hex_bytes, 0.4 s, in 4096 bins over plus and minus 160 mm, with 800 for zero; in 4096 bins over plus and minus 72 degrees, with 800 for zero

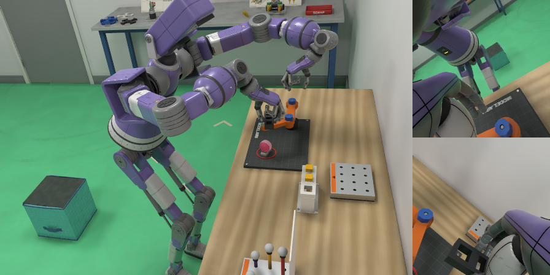R 137 737 1197, 1 100 1, 99 -1 -12, 26, tips 15 26 124, 24 67 125, 6 67 125, -10 43 56. L 281 755 1452, 1 100 0, 99 0 -13, 44, tips 15 -17 124, 24 -77 125, 6 -77 125, -10 -40 66. Base. Camera 970, -6 55 83, 99 12 0

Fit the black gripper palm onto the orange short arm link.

BDD86D96180780C669E1C80080080080080080080080080080080080085F8148568027F77FD8A8800800800800800800800800800800800800800800800
